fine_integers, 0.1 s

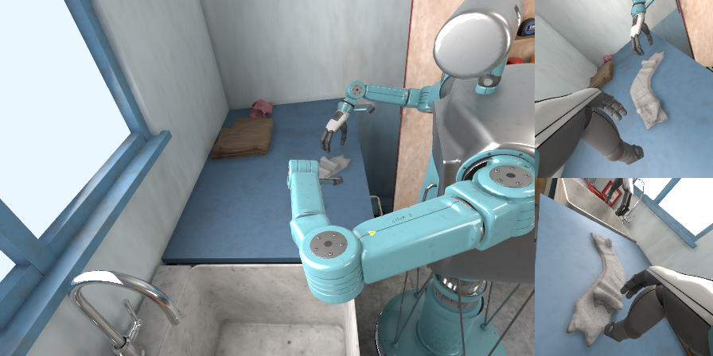R 434 -354 926, 7 8 -99, 64 76 10, 61, tips 15 9 124, 21 85 125, 4 85 125. L 466 44 987, 1 -3 -100, -51 86 -3, 63, tips 15 -8 124, 21 -86 125, 4 -86 125. Base. Camera 248 707 1634, 34 -72 -61, -94 -30 -17
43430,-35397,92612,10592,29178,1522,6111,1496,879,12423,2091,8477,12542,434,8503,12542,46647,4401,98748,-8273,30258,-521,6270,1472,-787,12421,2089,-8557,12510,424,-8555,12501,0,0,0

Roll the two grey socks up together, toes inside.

42919,-35350,91811,10461,29229,1396,5120,1492,1404,12421,2092,8050,12540,434,8072,12540,46637,4395,98753,-8272,30257,-521,6250,1437,-771,12422,2061,-8612,12513,428,-8535,12498,6,1,-1
